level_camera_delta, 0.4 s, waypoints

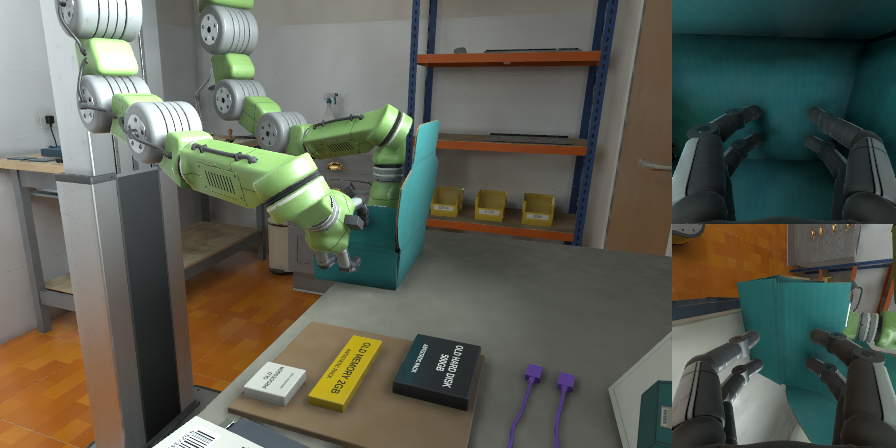R 25 244 782, 31 51 80, 19 -86 47, 54, tips 19 -34 147, 18 37 146, -18 33 147, -18 -34 147. L 107 321 949, 1 100 -1, 36 0 93, 50, tips 18 33 146, 18 -33 146, -18 -33 147, -18 33 146. Base. Camera 1189, 0 27 96, 100 -1 0

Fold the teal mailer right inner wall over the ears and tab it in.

R513504530476500510506t500498500i500503500m500503500r500498500 L498513502501500501505t501500500i500495502m500499501r500500500
